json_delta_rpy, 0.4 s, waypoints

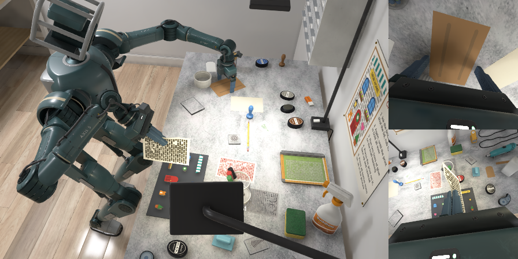R 434 -299 304, 70 0 -71, 0 -100 0, 0. L 570 357 20, 0 0 -100, 61 -79 1, 110. Base. Camera 663 -948 1086, -13 67 -73, 98 18 -2

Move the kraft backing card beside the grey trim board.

{"right": {"position": {"x": 0.1, "y": -0.1, "z": -0.2}}, "left": {"position": {"x": -0.9, "y": 0.6, "z": -12.2}, "rotation": {"roll": 0.2, "pitch": 0.2, "yaw": 0.0}}, "base": {"forward": 0.1, "left": -0.1, "turn_left": 0.0}}
